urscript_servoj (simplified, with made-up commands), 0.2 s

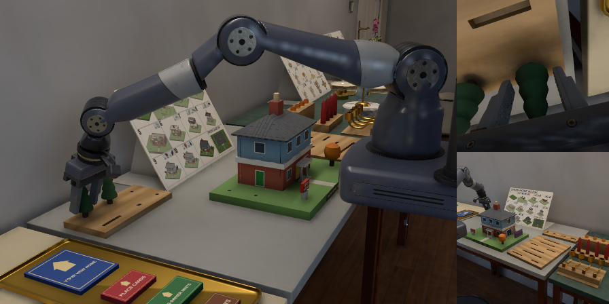R joints -29 84 28 -11 52 35, 709 318 49, 31 0 -95, 2 100 0, 50. Torso joints 591. Base. Camera -77 1117 509, 44 -85 -30, -89 -45 -1
servoj([-0.5027, 1.4586, 0.4958, -0.1969, 0.9140, 0.6188])
rq_move(138)
set_torso([0.591])
set_base([0.000, 0.000, 0.0000])

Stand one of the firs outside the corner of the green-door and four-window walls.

servoj([-0.5033, 1.4819, 0.4866, -0.2000, 0.8963, 0.6240])
rq_move(147)
